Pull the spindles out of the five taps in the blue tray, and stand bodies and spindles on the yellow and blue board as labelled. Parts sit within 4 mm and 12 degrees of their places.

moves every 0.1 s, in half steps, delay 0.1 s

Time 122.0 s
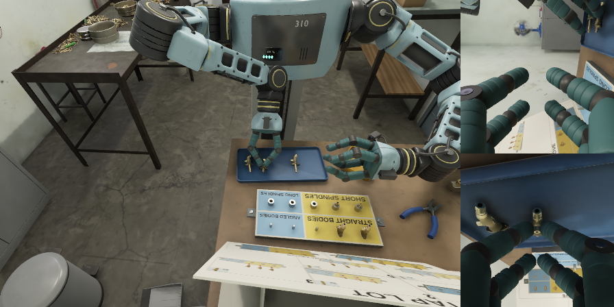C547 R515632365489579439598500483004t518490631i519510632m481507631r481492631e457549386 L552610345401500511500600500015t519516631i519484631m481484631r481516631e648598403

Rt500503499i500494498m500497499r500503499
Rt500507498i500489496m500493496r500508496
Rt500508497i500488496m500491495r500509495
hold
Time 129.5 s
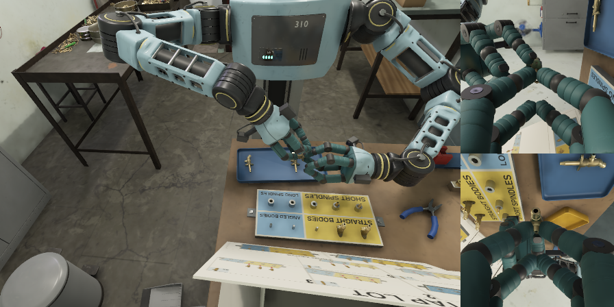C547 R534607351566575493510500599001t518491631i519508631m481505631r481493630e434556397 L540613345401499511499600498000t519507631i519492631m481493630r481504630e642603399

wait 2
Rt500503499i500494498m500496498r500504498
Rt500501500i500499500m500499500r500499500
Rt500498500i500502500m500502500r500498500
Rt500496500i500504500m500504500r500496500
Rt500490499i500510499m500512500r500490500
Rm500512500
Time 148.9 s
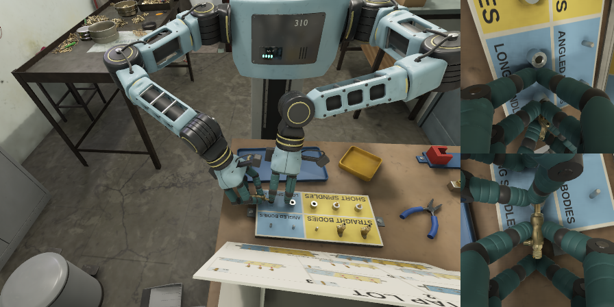C547 R506635337550585480473494404005t519490630i519510631m481503629r481494629e427578402 L522632335488592462478460411000t519505630i519492630m481497630r481510629e602566368

R505502498 L498514499
R503500499 L499506502r500493500
L499496502
R503498499 L499490502t500499500i500503499m500502499r500494500
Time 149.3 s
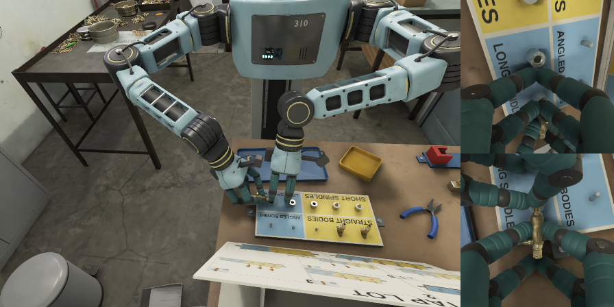C547 R507635336550585481473494404005t519490630i519510631m481503629r481494629e427577401 L522632335489592462478461411000t519505630i519492630m481497631r481510630e602566368

L499482502t500504500i500498500m500496500r500499500
L501474503t500510501i500492501m500490501r500506501
R503494503 L505466503t500511501i500490501m500488501r500509501
R503492503 L510462502500500500500i500492501m500490500r500508501
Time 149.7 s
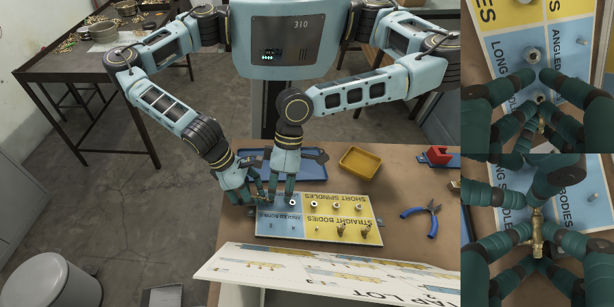C547 R507634336549585481473494404005t519490630i519510631m481503629r481494629e427577401 L522629335491593463477462410006t519511631i519489631m481491631r481511631e602565368

R501486503 L516460499501500503500t500503500i500496500m500495500r500504500
R501476503499500497500 L521456497505494518500i500499500
R502462505497500492500 L529452494512486545500e588502519
R509452513496500485500 L537450495521476574500i500501500r500499500
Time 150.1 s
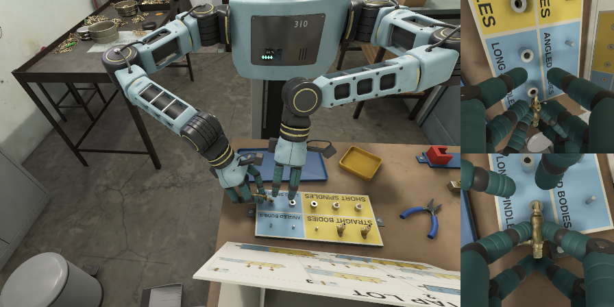C547 R507632336550584481473494404005t519490630i519510631m481503629r481494629e427577401 L524623334487593464480462410017t519516631i519483631m481484631r481516631e605562369

R523454526495500482500 L543450498530470593500t500499500
R537458539494500480500 L548454507541468603500m500501500
R544464547495500478500 L548462520550470607500i500501500r500499500
R548468553495498478500 L548470533559474607500
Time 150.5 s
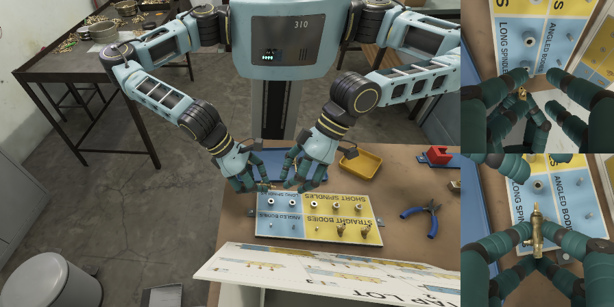C547 R510625340557579478472494404005t519490630i519510631m481503629r481494629e424576405 L529615335450582474509476403015t519516631i519484631m481484631r481516631e626568375

R547470555495498478500 L547476542567480604500
R549470556496498480500e489498515 L548478544575486601500
R549470556498500486500t500521490i500463472e495492506 L546480543579492596500
R548472553e501490498 L543482540580500590500
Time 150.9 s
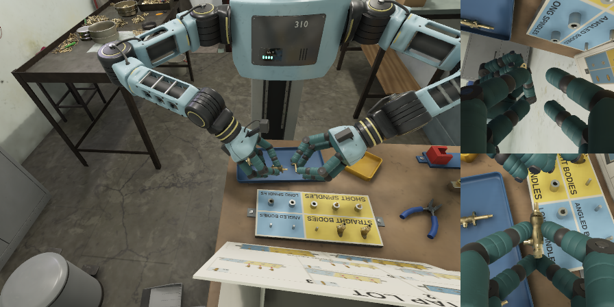C547 R518620348566571476472494404005t519490630i519510631m481503629r481494629e421577408 L535611342414551492521521404014t519515631i519485631m481485631r481515631e644580389

R544474547500500496500e503486493 L539484536576506579500
R535480538e503490493 L531486528560508565500
R521486525t500523488i500465473 L521490516538506542500
hold
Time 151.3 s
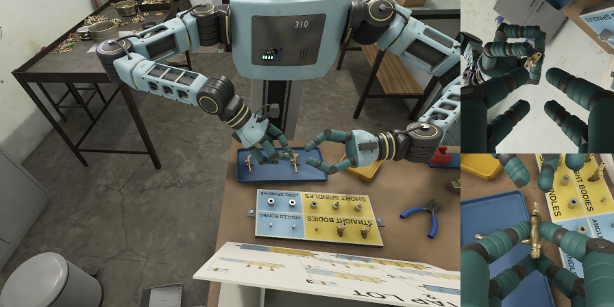C547 R525616355568570476472495404005t519488631i519509630m481503629r481494629e422574407 L541608348401513506503560420014t519515631i519485631m481485631r481515631e648591399

L502496505508502510500
hold
hold
hold
